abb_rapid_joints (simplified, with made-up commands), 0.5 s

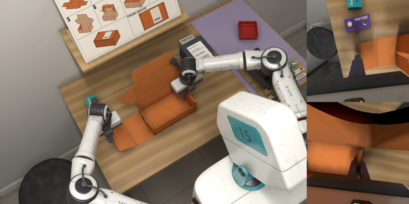R joints 99 20 -108 80 -83 75 -123, 541 -93 23, 8 -1 -100, 2 -100 1, 9. L joints 110 43 -120 85 -75 76 -142, 524 289 45, 0 3 -100, 3 -100 -3, 0. Torso joints 298. Base. Camera -44 313 1341, 43 -18 -89, -51 -86 -7
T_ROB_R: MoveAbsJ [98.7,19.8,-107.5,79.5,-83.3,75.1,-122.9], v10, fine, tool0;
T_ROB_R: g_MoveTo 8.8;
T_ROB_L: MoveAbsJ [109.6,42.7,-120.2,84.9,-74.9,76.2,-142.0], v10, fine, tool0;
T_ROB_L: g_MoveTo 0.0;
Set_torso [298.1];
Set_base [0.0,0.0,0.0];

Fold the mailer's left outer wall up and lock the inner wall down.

T_ROB_R: MoveAbsJ [97.8,19.3,-107.7,78.5,-83.0,74.8,-123.6], v10, fine, tool0;
T_ROB_R: g_MoveTo 0.0;
T_ROB_L: MoveAbsJ [110.5,41.7,-117.0,83.7,-67.6,75.2,-143.4], v150, fine, tool0;
Set_torso [296.8];
